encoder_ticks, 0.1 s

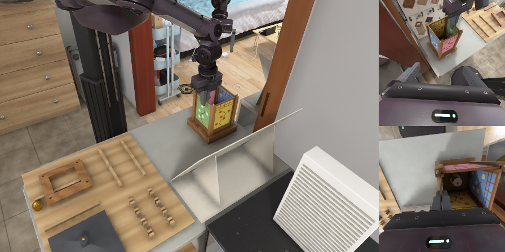R joints 103 11 -126 90 -56 13 16, 481 -42 165, 0 0 -100, 44 90 0, 3. L joints 103 89 -115 130 -44 9 67, 410 201 267, 29 -58 -76, -90 -44 0, 110. Torso joints 879. Base. Camera 826 -838 814, -34 66 -67, 87 49 4
3225,2168,614,3074,1406,2196,2226,3,3216,3065,744,3528,1549,2148,2807,110,879,0,0,2048

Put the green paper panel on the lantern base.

3224,2168,614,3075,1407,2195,2226,22,3216,3064,744,3527,1549,2148,2808,110,878,0,0,2048
